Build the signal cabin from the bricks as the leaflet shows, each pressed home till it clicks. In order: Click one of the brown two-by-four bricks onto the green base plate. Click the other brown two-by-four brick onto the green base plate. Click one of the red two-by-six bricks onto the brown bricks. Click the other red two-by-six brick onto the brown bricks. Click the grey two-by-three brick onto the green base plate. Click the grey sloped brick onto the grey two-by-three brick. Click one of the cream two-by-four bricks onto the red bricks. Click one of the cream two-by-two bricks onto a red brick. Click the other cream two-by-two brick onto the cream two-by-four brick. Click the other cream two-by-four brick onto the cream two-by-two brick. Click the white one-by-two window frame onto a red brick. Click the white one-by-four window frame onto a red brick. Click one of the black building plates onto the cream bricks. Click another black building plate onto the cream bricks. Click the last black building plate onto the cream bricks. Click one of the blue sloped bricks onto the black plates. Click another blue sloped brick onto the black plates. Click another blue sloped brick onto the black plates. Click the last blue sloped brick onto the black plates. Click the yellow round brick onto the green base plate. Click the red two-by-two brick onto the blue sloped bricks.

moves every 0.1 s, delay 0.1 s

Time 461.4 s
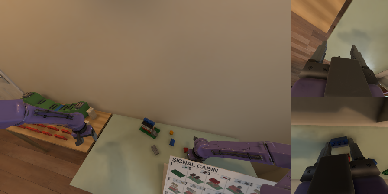C541 R580690305500600500400500503055e630577271 L410659325500600500598500520073e408536277

R500500500500500500460
R500500500500500500460
R500500500500500500490
R500500500500500500490
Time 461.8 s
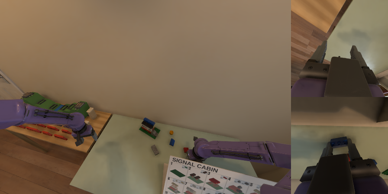C541 R580690305500600500400500502046e630577271 L410659325500600500598500520073e408536277

R500499500500501500490
R497491503500504500500
R493483507500509500500
R484476517500520500500
R476474526500531500500
R470475532500540500500e481483535
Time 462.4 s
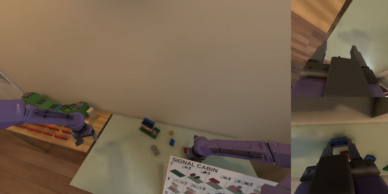C541 R578686307500600500401500511046e630576271 L410659325500600500598500520073e408536277

R467476534500544500500e477485537
R467478533500546500500
R468479531500546500500
R469479529500546500500
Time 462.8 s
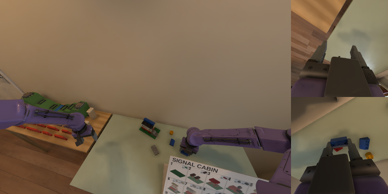C541 R569679316500600500415500553046e624571282 L410660325500600500598500520073e408536277

R470480529500546501500e473485528
R470481528500546501500e474486525
R470481527500546501500e474488523
R470481525500547500500e474486521
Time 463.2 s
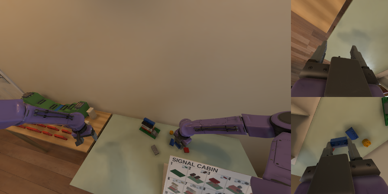C541 R559672326500600500450500587046e615565291 L410659325500600500598500520073e408536277

R470481524500547500500
R470481523501547500500
R470481523500546500500
R470482521500546500500e469484516
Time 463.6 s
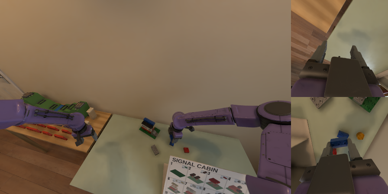C541 R550667333500600500499500600046e606561298 L410659325500600500598500520073e408536277

R469482520500546501500e469485514
R468482519500546501500e468485513
R467482518500546501500e465484512
R466482517500547500500e463484511
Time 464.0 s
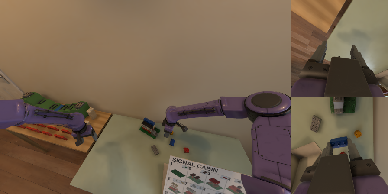C541 R540661340500600500547500588046e596556302 L410659325500600500598500520073e408536277

R465483516501547500500e463485509
R463484516501547500500e460488509
R462487516500546500500
R460491518500546500500
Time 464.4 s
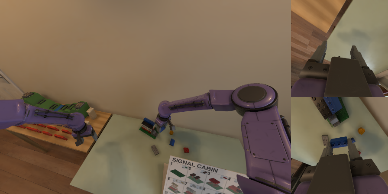C541 R529656345500600500584500555046e585551306 L410660325500600500598500520073e408536277

R459496520500546501500
R459501523501546501500e452505508
R460506526501546501500e452512508
R461511530501546500500e452521508
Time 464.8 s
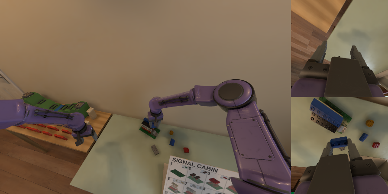C541 R517654351500600500600500508046e570550308 L410659325500600500598500520073e408536277

R463515532501545500500
R467517531501539501500
R473516526501532501500
R482511518501521501500
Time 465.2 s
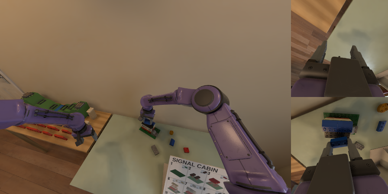C541 R505658360500600500592499461046e555557311 L410659325500600500598500520073e408536277

hold
hold
R500500501500501500500
hold
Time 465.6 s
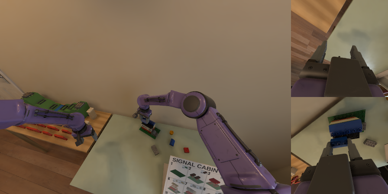C541 R501661364500600500584500445046e549563311 L410660325500600500598500520073e408536277

hold
hold
R500507500
R500513499
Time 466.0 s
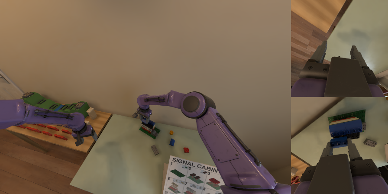C541 R500661365500600500583500445046e549563311 L410660325500600500598500520073e408536277

R500517499
R500516500
R501511501
R501507501
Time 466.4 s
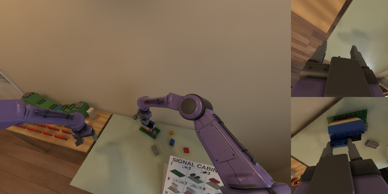C541 R500665364500600500583500445046e548566311 L410659325500600500598500520073e408536277

R501504501
R501504500
hold
R500502500
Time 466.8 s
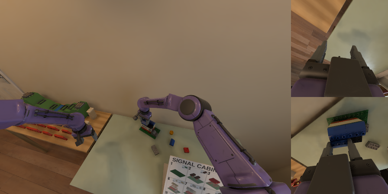C541 R501667365500600500583500445046e548567311 L410659325500600500598500520073e408536277

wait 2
R500505500
R500508500
R500512500
R500516500
R500516500
